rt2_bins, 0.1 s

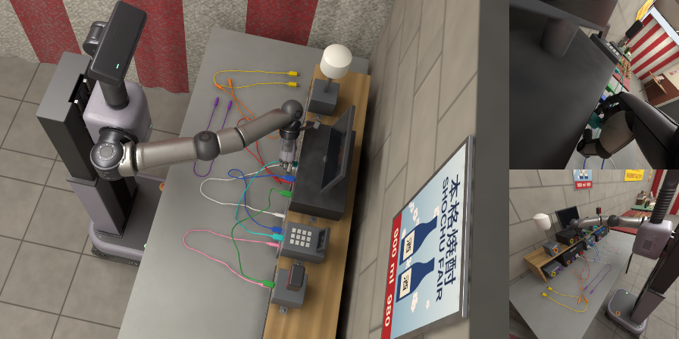R 594 32 221, 13 -1 -99, 0 -100 1, 17, tips 13 19 90, 14 60 91, 5 36 60, -9 33 53. Base. Camera 524 -758 1816, -2 42 -91, 98 20 7

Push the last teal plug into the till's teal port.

0 126 128 129 128 116 130 203 128 128 128 128 128 128 128 128 128 128 128 128 128 128 128
